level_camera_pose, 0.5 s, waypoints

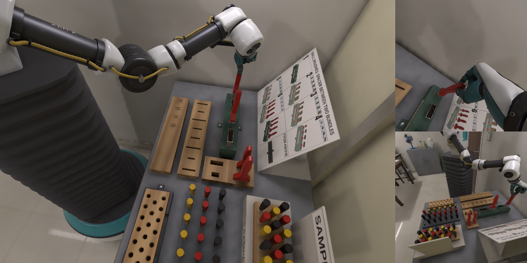R 176 522 664, 13 99 2, 19 -4 98, 1, tips 14 37 123, 16 61 125, 6 45 62, -10 43 56, -22 41 51. Base. Camera 704, 2 81 58, 100 -3 0
R544631416513599502519496598001t500500500i500500500m500500500r500500500l500500500 B500500500

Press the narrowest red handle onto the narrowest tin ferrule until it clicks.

R544631416513599502519496598000t507539477i509457475
